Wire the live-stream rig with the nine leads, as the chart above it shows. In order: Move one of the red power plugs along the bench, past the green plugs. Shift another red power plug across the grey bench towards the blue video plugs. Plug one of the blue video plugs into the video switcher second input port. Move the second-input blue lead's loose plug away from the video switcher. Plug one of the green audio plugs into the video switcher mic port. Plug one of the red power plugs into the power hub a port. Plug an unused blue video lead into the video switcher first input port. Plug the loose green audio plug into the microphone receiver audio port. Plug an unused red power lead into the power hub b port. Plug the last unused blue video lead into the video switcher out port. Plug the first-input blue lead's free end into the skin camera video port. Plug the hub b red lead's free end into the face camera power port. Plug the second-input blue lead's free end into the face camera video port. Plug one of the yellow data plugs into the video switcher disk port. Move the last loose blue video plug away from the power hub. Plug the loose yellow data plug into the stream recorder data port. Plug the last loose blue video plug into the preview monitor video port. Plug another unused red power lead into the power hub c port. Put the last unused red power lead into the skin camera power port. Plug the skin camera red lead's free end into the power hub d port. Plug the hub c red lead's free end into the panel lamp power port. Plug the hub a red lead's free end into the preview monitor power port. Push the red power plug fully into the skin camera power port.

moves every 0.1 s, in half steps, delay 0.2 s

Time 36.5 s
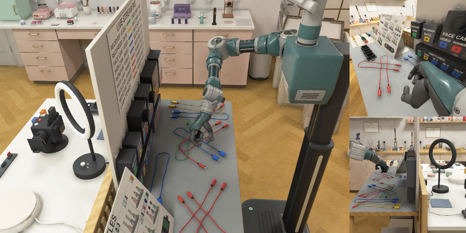C536 R526708487525581446410499457009t517530607i517565608m507543574r490541566l478539560e551652602

B500556501
B500560501
B500562501
B500562501
B500560500
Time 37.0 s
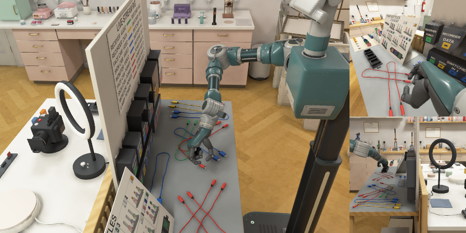C536 R524708459525581447410499457009t517530607i517565608m507543574r490541566l478539560e548652575

B500556500
B500549500
B500541501
B500531501
B500521500
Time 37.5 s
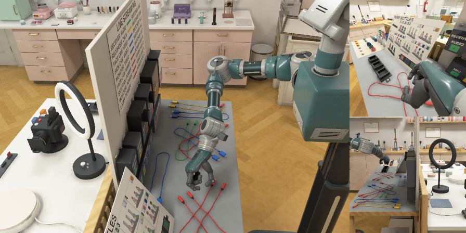C536 R521708430525581447410500457009t517530607i517565608m507543574r490541566l478539560e546651544

B500509500
hold
hold
hold
hold
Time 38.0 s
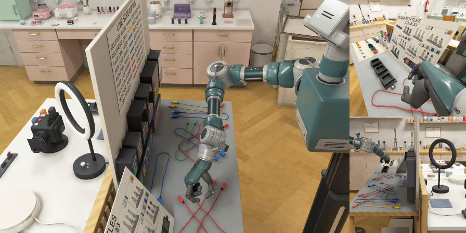C536 R520708418525581447410500457009t517530607i517565608m507543574r490541566l478539560e545651535

hold
hold
hold
hold
hold
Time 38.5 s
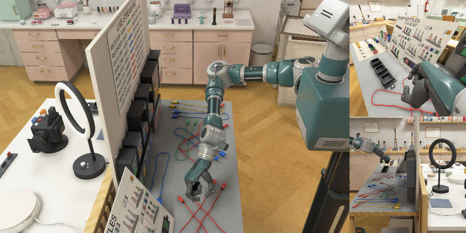C536 R520708418525581447410499457009t517530607i517565608m507543574r490541566l478539560e545651535

R503508497e500506500
R503522497e500522500
R501538497e500538500
R501550497e500546500
R502552499e500548500
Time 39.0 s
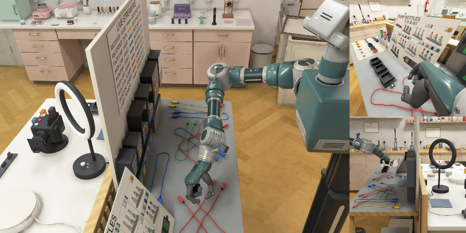C536 R520712418525581447410499457009t517530607i517565608m507543574r490541566l478539560e545654534

R504550498e500548500
R501540497e500542500
R501526497e498530501
hold
hold
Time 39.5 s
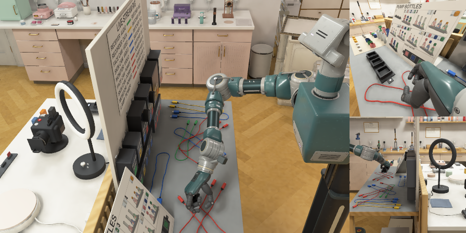C536 R520724418525581447410499457009t517530607i517565608m507543574r490541566l478539560e545666534

hold
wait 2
Rt500499500i500500501
Rt501495506i499506508
Rt500483515i497519516
Rt499469517i498533515
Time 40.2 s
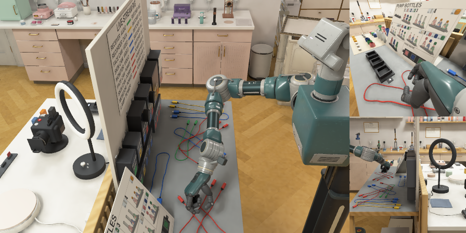C536 R520725418525581447410499457010t517529607i517565609m507543574r490541566l478539560e545668535

Rt498465510i499532506
Rt499474502i501520499
Rt498487498i500509498
Ri500503500
Ri500501500
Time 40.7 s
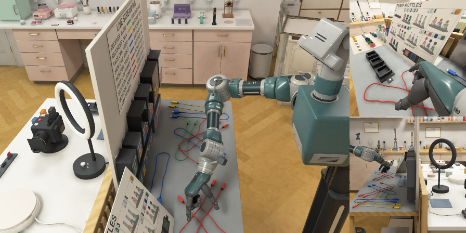C536 R520725418525581447410499457068t516490624i515604624m507543574r490541566l478539560e545668535

hold
R502500499t500506502i500499501
R488490514500506500500t500513502i500495501
R468478533500516500500t500517501i500490501
R449478554500524500500i500486501
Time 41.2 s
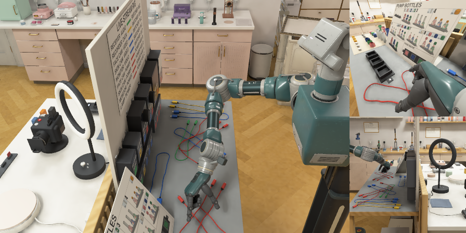C536 R520725418525581447410499457070t515489623i515604624m507543574r490541566l478539560e545668535

R437488567500530500500t500510500i500488500
R429496575500532500500t500511500i500489500
R427498576500532500500t500515500i500489500
R427496576500534500500t500513500i500488500
R429494573498534501500t500510500i500488500
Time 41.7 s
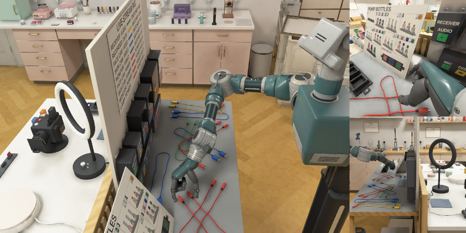C536 R505721433513581442403500477041t515509625i515587625m507543574r490541566l478539560e550667544

R431492570498532501500t500503500e512492519
R434492566500530500500t501508498i501489498m500500499r500500499l501500499e508490514
R453510539500522500500t500499500i500498500m500500501r499500500l501500500
R475536508500512500500t500501500i500499500
R492534492t501518495i502482495m500500499r500500499l500500499
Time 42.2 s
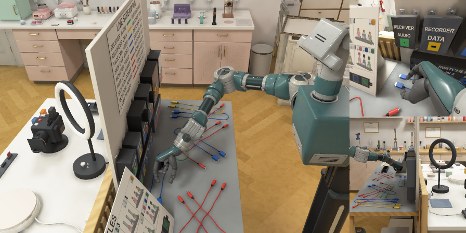C536 R483719454495580440400500509016t515525624i516568625m507543573r490540565l479539559e554666550

R497514493500502500500t500499500i499500500m499500500r500500501l500500501
Rt501508498i501492498m500500499r501500500l500500499
Rt499491503i498510503m500500501r500500501l500500501
R504498498
hold
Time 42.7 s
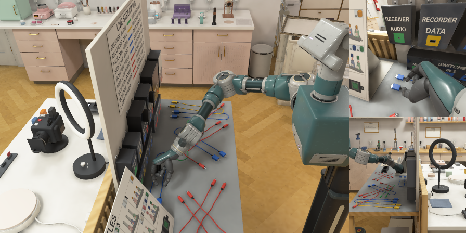C536 R481725453493580440401500512006t515531623i516562624m506543574r490540566l479539559e554670548

R502500495t500498500i500502500
R500502489501498502500
R499504487
R501502491
hold
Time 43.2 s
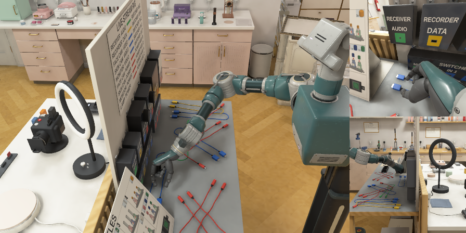C536 R481725452493580440401500511015t515526624i515568625m506543574r490540566l479539560e554670547

hold
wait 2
R498518484500496500500
R496536469500494500500
R496548465500494500500
R497546473500496500500
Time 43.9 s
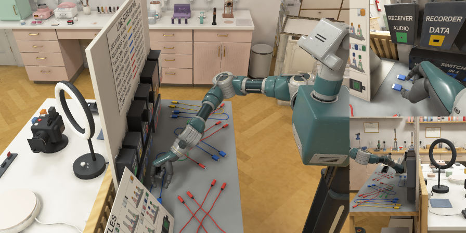C536 R481727451493580440401500510015t515526624i515568625m506543574r490540566l479539560e553671546

R498540486
R500530494
R502518499
hold
hold
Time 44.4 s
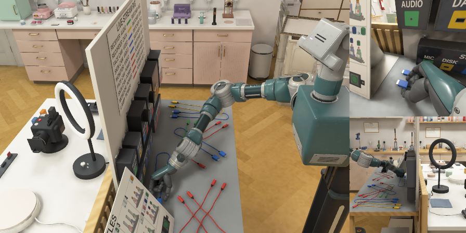C536 R480737445496580440400500507015t515526624i515568625m506543574r490540566l479539560e551678540

R502502499t499502500i500498500
R502500499t499504500i500496500
hold
Rt499504500i500495500
Rt499504500i500495500
Rt499504500i500495500
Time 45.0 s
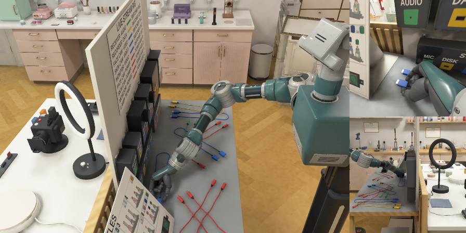C536 R480738446496580440400500507011t516528624i516565625m506543574r490540566l479539560e551678540

Rt499502500
Rt500508498i501491497m500500499r500500499l500500499
Rt501517494i503483493m500500497r500500497l501500497
Rt501524491i504477490
R501498497m500500497r500500497
R501494497t501521493i503481493m500500497r500500497l501500497
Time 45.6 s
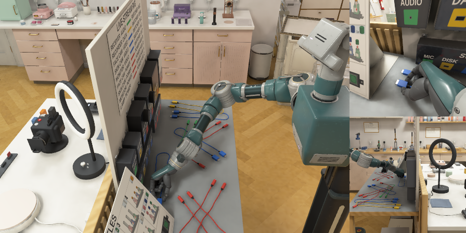C536 R480738446496580440400500507006t516531625i516561625m506543573r490540565l479539559e551678540

R501490497t501518494i502483494m500500497
R502482499t501511497i500490497m500500497r500500497
R502464499t502510497m500500497r500500497l500500498
R503446501500502500500m500500497l500500498
R508436514500514500500m500500497r500501497l500500498
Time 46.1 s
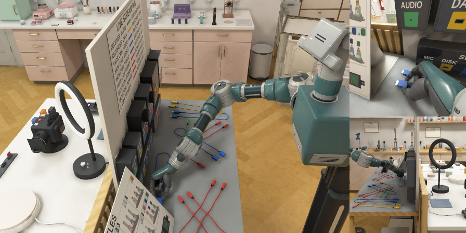C536 R480736446496580440400500507006t515532624i517561625m507544568r490540561l479539555e551677540

R514438529500526500500e512480528
R517456541500532500500t502512496i502488496m500501498l500501499
R518472542500536500500t501514496i502486496m500501498r499501499l500501499
R518490544500538500500t502517495i503484494l500501499
R518496542501538502500t502519494i503481493r500501499l500501499
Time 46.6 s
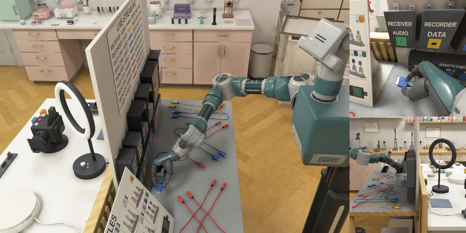C536 R481722452486580441403500523006t516531624i516561625m507544565r490541557l479539552e553672546

R518500544500538500500t502521493i504479492r500502499
R518498542500538500500t502523491i504477490l500501499
R518500542500538500500
R518500542501538502500
R518500542501540502500
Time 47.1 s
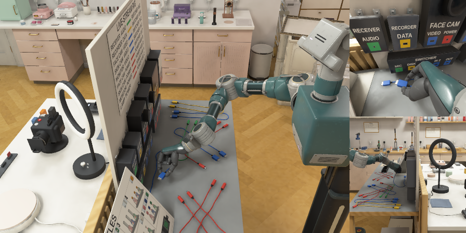C536 R485720464467579449417500555006t516532624i517561625m507545563r490543556l478541551e558676550

R517500541500540500500e499502498
R519500540500538500500e497496497
R517500541502538499500e494496496
R517500541502538499500e490488496
R516498539500538500500t504523492e485476495
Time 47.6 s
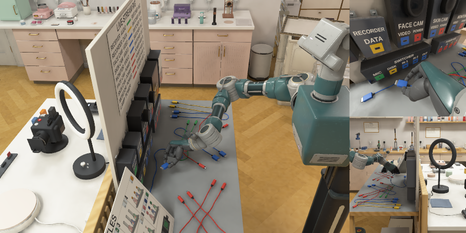C536 R488721477450579464441500581006t516532624i517561625m507545563r490543556l478542551e558677550

R515498541501538502500e481464495
R515500541500538500500t504519493i502480492e480462493
R515498541500538500500t503522492i502478491e482464492
R514498540500538500500t503523491i502477490e483468490
R512502540502538499500t502520493i501480492e482468488
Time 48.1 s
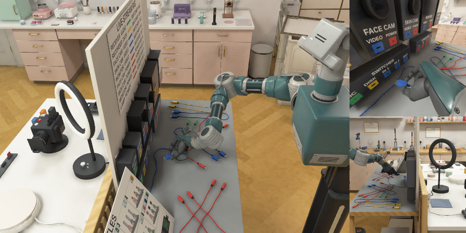C536 R492721489441579483473500596006t517532624i518561625m507545563r490543556l478542551e554671548

R505510539502536499500t502517494i502483494e481468486
R483524531500528500500t501510497i502490497m500501499e478472479
R459534521500518500500e475476471
R448528511t500511497i502489496e478480472
R452516505t500514496i502486495e484488478
